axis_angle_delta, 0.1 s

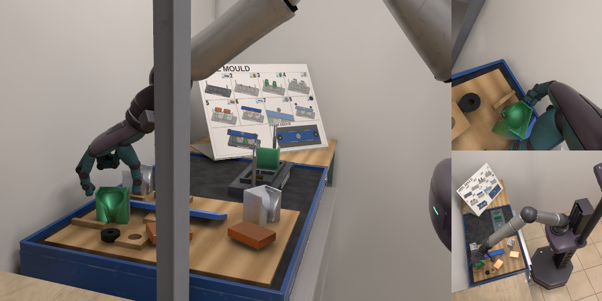R 714 88 76, 6 -16 -99, 93 38 0, 71, tips 15 4 124, 23 89 125, 6 90 125, -10 41 66, -21 39 59. Base. Camera 253 762 357, 32 -91 -25, -94 -34 3

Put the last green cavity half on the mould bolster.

position: -0.1 0.1 -0.8; rotation: -0.28 -0.96 0.03 0.4; thumb: 0.0 0.0 0.0; index: 0.0 0.0 0.0; middle: 0.0 0.0 0.0; ring: 0.0 0.0 0.0; little: 0.0 0.0 -0.1
